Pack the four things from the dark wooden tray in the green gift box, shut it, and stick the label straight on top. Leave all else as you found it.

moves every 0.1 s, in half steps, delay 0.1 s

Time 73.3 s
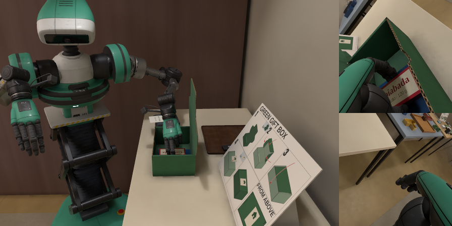C523 R392602436500600500552500414096t515488623i521606624m504606625r487607622l472604602e309603461 L496649496513599500495500600049t515481624i524417626m506416625r490457556l478459551e499599604

Lt500501500i500499500m500499500
Lm500499500
L500494500t500501500i500498500m500498500
L500472500t500501500i500498500m500498500
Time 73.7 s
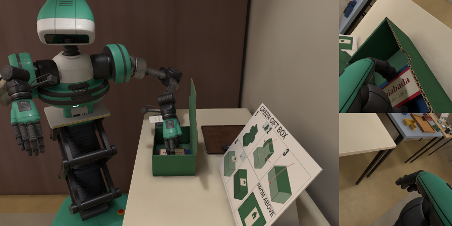C523 R392602436500600500552500414096t515488623i521606624m504606625r487607622l472604602e309603461 L496649496513599500495500600053t515483624i524415626m507415625r490457556l478459551e498600604

L500444500t500505500i500495500m500495500r500500501l500500501
L501410502t500514500i500490500m500490500r500500503
L503386501t500518500i500486500m500486500r500503505l500502505
L503372501t500516500i500490500m500488500r500502506l500501503
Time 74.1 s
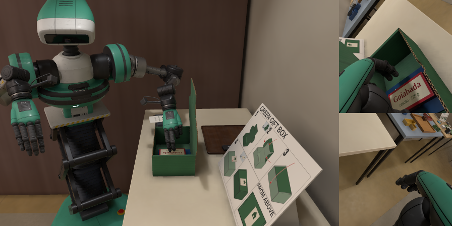C523 R392602436500600500552500414096t515488623i521606624m504606625r487607622l472604602e309603461 L497636496514599500495501600071t515493625i524407626m507406626r490458558l478459552e500595604

L505370502i500495500m500494500r500501503l501503504
L508368503i500500499m499500500r500500502l501502503
L511368504i500502500m500503500r500500502l501501503
L512368503i500502500m500504500
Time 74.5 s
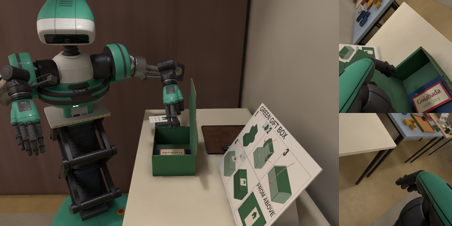C523 R392602436500600500552500414096t515488623i521606624m504606625r487607622l472604602e309603461 L498609496514599500495501600091t515505625i524400626m506399626r490460563l479462557e503591599

L517370503500498500500i500501500r500500502
L527370505m500501500r500500502l500499501
L535374508502498499500
L554384510503494501500
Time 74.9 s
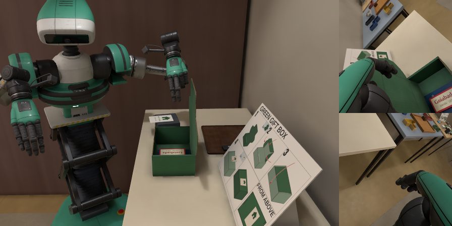C523 R392602436500600500552500414096t515488623i521606624m504606625r487607622l472604602e309603461 L502583497514599500494501600088t515505625i524402626m506402626r490460565l479461559e507589586

L574402511501486502500e510446462
L600442514500472504500e506456495
L617486517498458505500
L622528518496450506500
